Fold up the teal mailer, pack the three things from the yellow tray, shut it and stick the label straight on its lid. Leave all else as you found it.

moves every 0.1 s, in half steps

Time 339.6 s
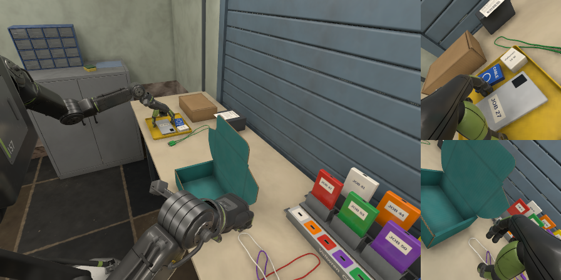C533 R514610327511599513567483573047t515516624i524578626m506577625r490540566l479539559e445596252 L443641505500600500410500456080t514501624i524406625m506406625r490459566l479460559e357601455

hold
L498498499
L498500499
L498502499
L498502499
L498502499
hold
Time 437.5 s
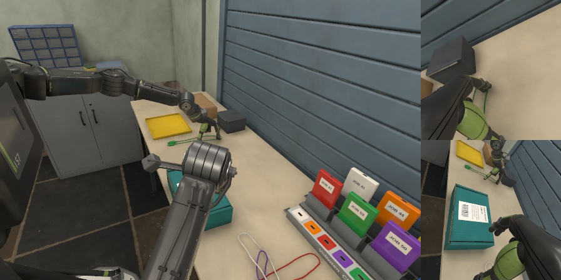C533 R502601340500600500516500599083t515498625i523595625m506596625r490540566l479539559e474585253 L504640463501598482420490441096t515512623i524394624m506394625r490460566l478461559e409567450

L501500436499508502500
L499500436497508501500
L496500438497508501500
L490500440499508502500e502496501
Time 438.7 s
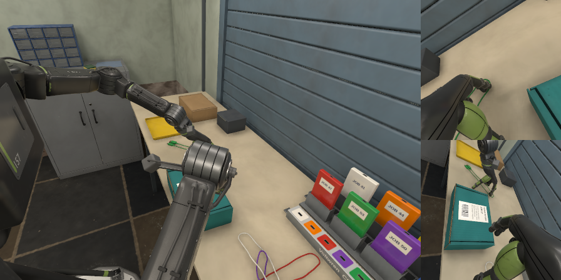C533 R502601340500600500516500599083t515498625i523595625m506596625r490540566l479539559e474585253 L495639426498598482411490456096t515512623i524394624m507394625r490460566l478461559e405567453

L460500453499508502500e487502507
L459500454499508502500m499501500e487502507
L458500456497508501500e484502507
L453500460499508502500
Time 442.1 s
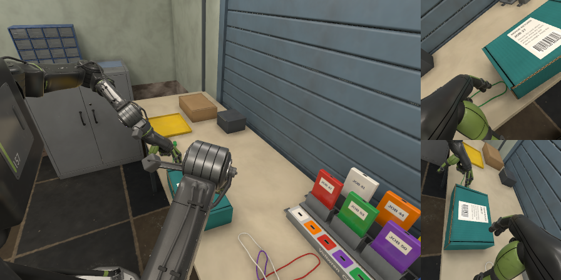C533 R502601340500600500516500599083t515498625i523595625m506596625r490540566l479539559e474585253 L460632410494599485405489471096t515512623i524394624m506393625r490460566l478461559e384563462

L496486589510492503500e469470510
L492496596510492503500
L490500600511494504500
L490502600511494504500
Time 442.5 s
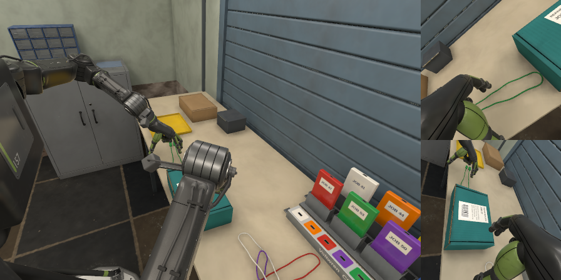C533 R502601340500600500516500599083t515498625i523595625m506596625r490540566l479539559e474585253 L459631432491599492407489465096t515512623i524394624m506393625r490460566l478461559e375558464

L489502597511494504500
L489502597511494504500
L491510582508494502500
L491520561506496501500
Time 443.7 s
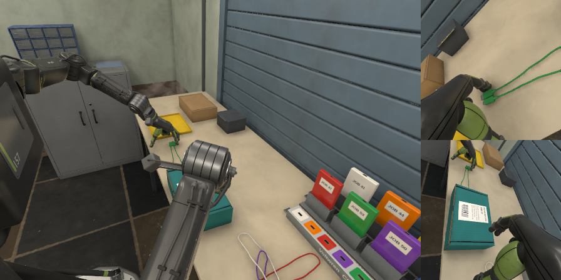C533 R502601340500600500516500599083t515498625i523595625m506596625r490540566l479539559e474584253 L452640456489599500409490459096t515512623i524394624m506393625r490460566l478461559e367558464

L471498486
L474498485
L476498486
L481496489
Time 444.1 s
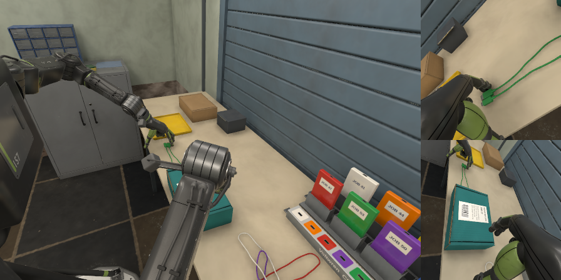C533 R502601340500600500516500599083t515498625i523595625m506596625r490540566l479539559e474584253 L447640454489599500409490459096t515512623i524394624m506393625r490460566l478461559e362557464

L488496493
L495498497
hold
hold
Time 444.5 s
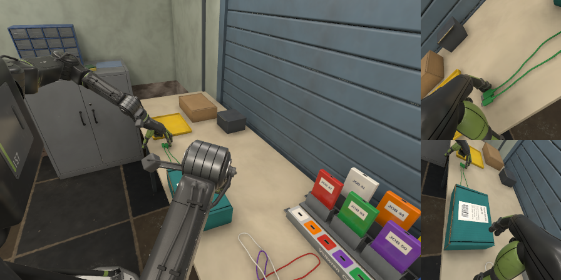C533 R502601340500600500516500599083t515498625i523595625m506596625r490540566l479539559e474584253 L445640453489599500409490459096t515512623i524394624m506393625r490460566l478461559e361557464

hold
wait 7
L503492499
L504484500
L505468498
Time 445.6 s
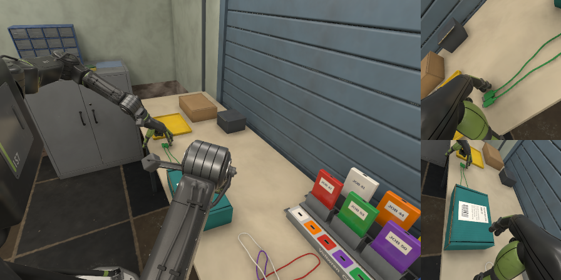C533 R502601340500600500516500599083t515498625i523595625m506596625r490540566l479539559e474584253 L446639453489599500409490459096t515512623i524394624m506393625r490460566l478461559e361557464

L504452493500498500500
L502438480500496500500
L502428464498494499500
L500426447497488498500e508480502
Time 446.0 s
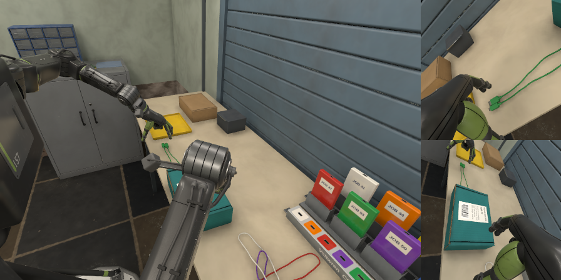C533 R502601340500600500516500599083t515498625i523595625m506596625r490540566l479539559e474584253 L447626449489599499411490457096t515512623i524394624m506393625r490460566l478461559e360554465

L502426435496484500500
L503428429496484500500
L502430430497484498500
L501440441497486498500
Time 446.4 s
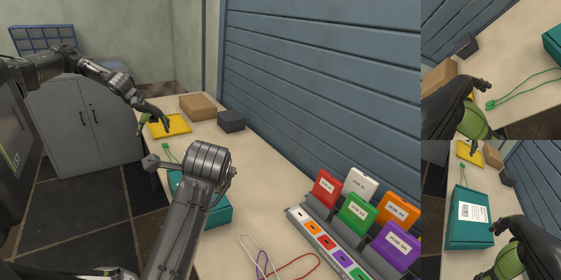C533 R502601340500600500516500599083t515498625i523595625m506596625r490540566l479539559e474585253 L447612437491599496416490447096t515512623i524394624m506393625r490460566l478461559e365550465

L500452454497490501500
L498474474
L499490490500498500500
hold
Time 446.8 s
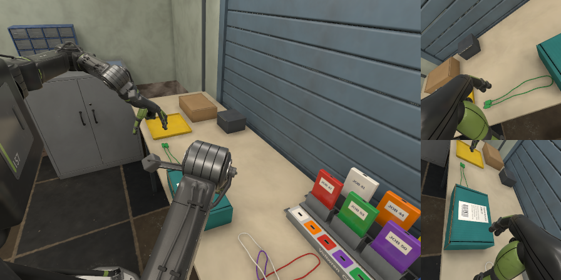C533 R502601340500600500516500599083t515498625i523595625m506596625r490540566l479539559e474585253 L447604429491599494419490442096t515512623i524394624m506393625r490460566l478461559e370549465

hold
hold
hold
hold
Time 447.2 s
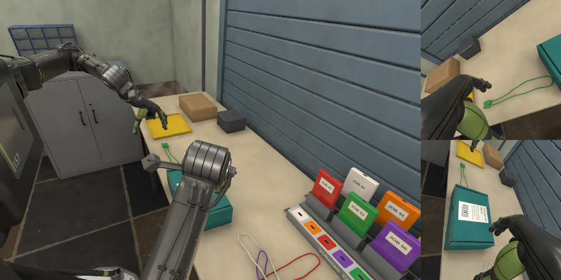C533 R502601340500600500516500599083t515498625i523595625m506596625r490540566l479539559e474585253 L447604429491599494419490442096t515512623i524394624m506393625r490460566l478461559e370549465

hold
hold
hold
hold
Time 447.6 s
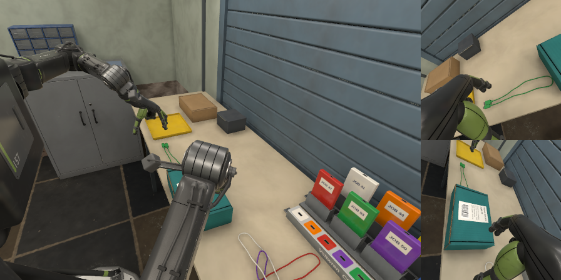C533 R502601340500600500516500599083t515498625i523595625m506596625r490540566l479539559e474585253 L447604429491599494419490442096t515512623i524394624m506393625r490460566l478461559e370549465

done
